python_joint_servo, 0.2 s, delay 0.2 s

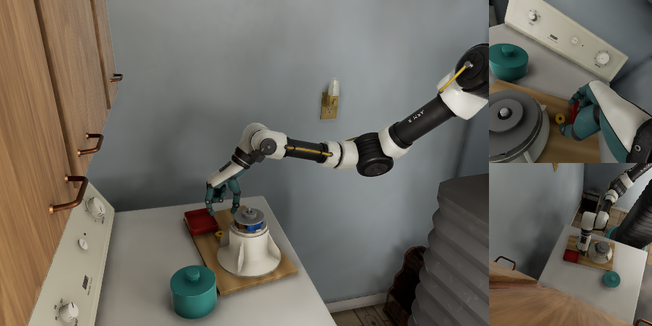R joints 18 36 86 41 -67 6, 529 -433 105, 2 16 -99, 100 -10 1, 27, tips 15 18 124, 15 75 125, 6 44 74, -10 40 66, -21 39 60. Torso joints 459. Base. Camera 693 428 634, -23 -88 -40, -97 26 0
arm.servo_j([0.312, 0.622, 1.501, 0.714, -1.163, 0.101])
arm.gripper.move(0.027)
arm.move_thumb(0.015, 0.018, 0.124)
arm.move_index(0.015, 0.075, 0.125)
arm.move_middle(0.006, 0.044, 0.074)
arm.move_ring(-0.010, 0.040, 0.066)
arm.move_little(-0.021, 0.039, 0.060)
torso.move(0.459)
base.move(0.000, 0.000, 0.000)

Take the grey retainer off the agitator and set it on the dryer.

arm.servo_j([0.118, 0.727, 1.823, 0.595, -1.153, 0.846])
arm.move_ring(-0.010, 0.041, 0.065)
